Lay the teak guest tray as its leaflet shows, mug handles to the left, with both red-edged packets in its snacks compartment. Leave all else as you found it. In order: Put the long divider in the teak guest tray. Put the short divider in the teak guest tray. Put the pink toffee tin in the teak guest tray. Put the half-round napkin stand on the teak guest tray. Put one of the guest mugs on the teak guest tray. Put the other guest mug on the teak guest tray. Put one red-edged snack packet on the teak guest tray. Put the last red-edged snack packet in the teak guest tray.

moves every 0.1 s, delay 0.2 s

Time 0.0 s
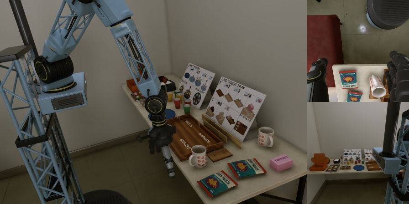C524 R493662450501600500473500596152t500408676i530590678m500590678r470590678e452485461

hold
B503500504
B512500514
B523501528
R502501502 B535501542
R502500503 B545502552
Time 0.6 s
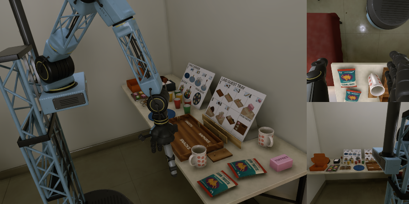C524 R495662452501600500472500596152t500408676i530590678m500590678r470590678e454485463

B553503561
B558504570
B562504573
R500500501 B563504572
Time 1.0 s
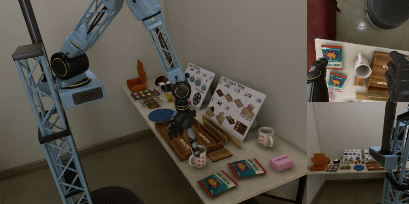C524 R519662478501600500458500591152t500408676i530590678m500590678r470590678e476485483

B561504570
B556504566
B549503557
B540502546
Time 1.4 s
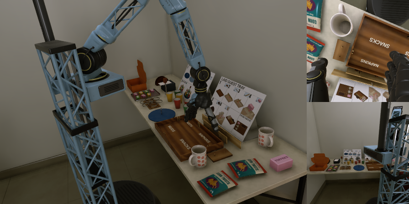C524 R550662528501600500438500579152t500408676i530590678m500590678r470590678e504485518

R499499498 B529501534
R499499498 B517501521
hold
R499500497
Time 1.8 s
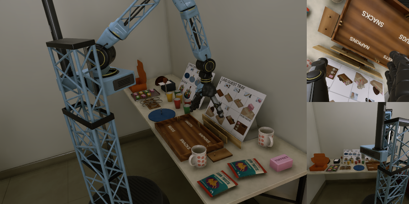C524 R561662556500600500429501571152t500408676i530590678m500590678r470590678e518485544

hold
hold
hold
hold
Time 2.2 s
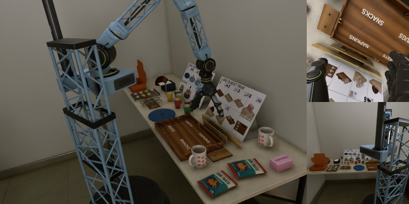C524 R561662557501600500429500570152t500408676i530590678m500590678r470590678e519485546

hold
hold
R502502501500506500500t500501500i500499500m500499500r500499500
R504504501500513500500t500504500i500496500m500496500r500496500
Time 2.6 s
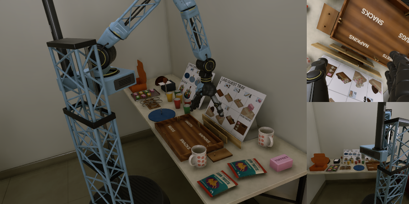C524 R561662557501600500429500570152t500408676i530590678m500590678r470590678e519485546

R507507502500520500500t500508500i500492500m500492500r500492500
R508509504500524500500t500510500i500490500m500490500r500490500
R509510503500526500500t500510499i500490499m500490499r500490499
R509509503500527500500t500509499i500490499m500490499r500490499
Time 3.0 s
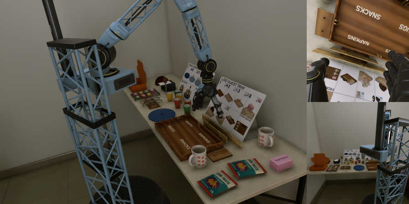C524 R563664557501600500441500581151t500412676i530586679m500586679r470586679e521486548

R509509503500527500500t500507500i500490500m500490500r500490500
R508509503500526500500t500506500i500489500m500489500r500489500
R509510503500526500500t500507500i500489500m500489500r500489500
R509509503500526500500t500507500i500488500m500488500r500488500
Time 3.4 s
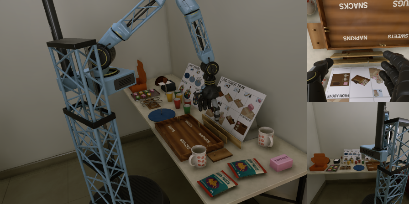C524 R566668559501600500476500597127t500423676i530573678m500573678r470573678e524490553

R509509503500526500500t500508499i500488500m500488500r500488500
R509509503499526500500t500508499i500488500m500488500r500488500
R509509503500527500500t500509499i500488500m500488500r500488500
R509509503500527500500t500509500i500488500m500488500r500488500
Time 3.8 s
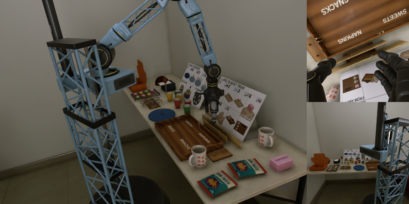C524 R570672560500600500513500599106t500430676i530559678m500559678r470559678e527495558

R509509503500526500500t500510500i500488500m500488500r500488500
R509509503500526500500t500511500i500488500m500488500r500488500e506512518
R509509504500526500500t500511500i500488500m500488500r500488500e506512518
R508510503500526500500t500511500i500488500m500488500r500488500e506512516
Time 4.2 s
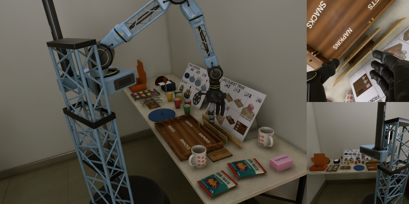C524 R574676561500600500553500585079t500441676i530544678m500544678r470544678e529499564

R509509502499526500500t500511500i500488500m500488500r500488500e505512515
R509509502499526500500t500512500i500488500m500488500r500488500e505512514
R508509503500525500500t500512500i500488500m500488500r500488500e505512514
R507508503500522500500t500512500i500488500m500488500r500488500e504511512
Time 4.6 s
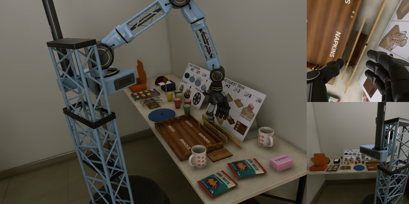C524 R578680562500600500581500559054t500453676i530530678m500530678r470530678e532504571

R505509501500515500500t500512500i500495500m500495500r500495500e504510508
R503509501500507500500t500512500i500495500m500495500r500495500
R501506500t500512500
R500503500500501499500t500512500
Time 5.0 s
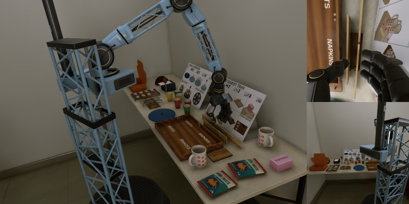C524 R581684564500600500594500535029t500466676i530519678m500519678r470519678e533509576

Rt500502499i500498499m500498499r500498499
R499500500500500500500t500510497i500494498m500494498r500494498
R499500500t500502500i500500499m500500499r500501500
Rt500503501i500501501m500501501r500501501
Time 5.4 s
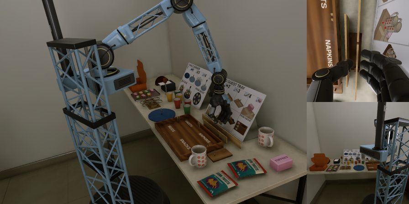C524 R581685564500600500594500533017t500476676i530517678m500517678r470517678e534510576

R500501500t500502501i500503501m500503501
R500506500t500505498i500498499m500498499r500497499
R501513499t500513494i500493497m500493497r500492497
R501519499t500499500i500501500m500501500r500501500
